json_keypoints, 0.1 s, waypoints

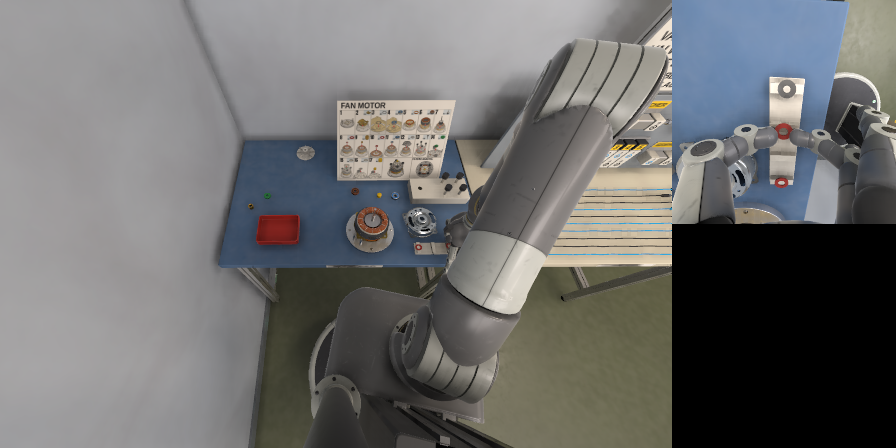R 445 -145 23, 0 0 -100, -98 -21 0, 13, tips 0 -20 157, 30 102 173, 0 17 160, -30 101 174. Base. Camera 4 170 873, 46 10 -88, 21 -98 0
{"arm": {"points": [445.0, -145.1, 142.9, 461.2, -141.2, 22.9, 428.6, -148.3, 22.9], "thumb": [0.0, -19.8, 157.4], "index": [30.3, 101.9, 173.2], "middle": [0.0, 16.9, 159.5], "ring": [-30.3, 101.2, 173.7]}, "base": [0.0, 0.0, 0.000]}

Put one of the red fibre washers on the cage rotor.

{"arm": {"points": [444.6, -131.7, 197.1, 454.4, -129.9, 77.1, 434.9, -134.2, 77.1], "thumb": [0.0, -14.8, 155.4], "index": [30.3, 95.4, 176.3], "middle": [0.0, 8.9, 156.5], "ring": [-30.3, 95.7, 175.8]}, "base": [-0.1, 0.0, 0.000]}
